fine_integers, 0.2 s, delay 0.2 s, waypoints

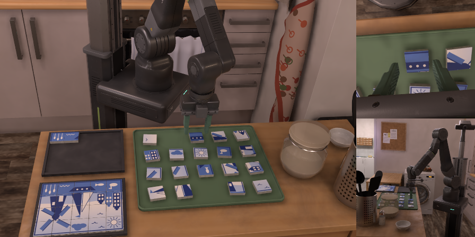R 343 -259 44, -1 0 -100, 84 55 -1, 54. Base. Camera 659 -1194 825, -30 74 -60, 91 41 6
34316,-25912,4385,-14923,-27603,119,5372,0,0,0

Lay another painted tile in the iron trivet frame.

34626,-25822,4231,-15022,-27576,39,5372,-40,-22,-1
